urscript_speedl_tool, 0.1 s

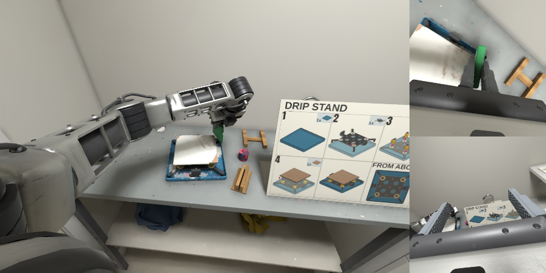R 344 -84 115, 6 19 98, 100 0 -6, 110. L 51 375 555, -21 85 49, 92 0 38, 13. Base. Head 33 38. Camera 501, 0 61 79, 100 0 0

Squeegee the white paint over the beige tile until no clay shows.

speedl(in_tool([0.000, 0.000, 0.000, 0.00, 0.00, 0.00]), a=5) # right
rq_move(0) # right
speedl(in_tool([0.062, -0.106, -0.004, -0.21, 0.01, 0.35]), a=5) # left
rq_move(255) # left
set_base([0.000, 0.000, 0.00])
set_head([0.00, 0.00])
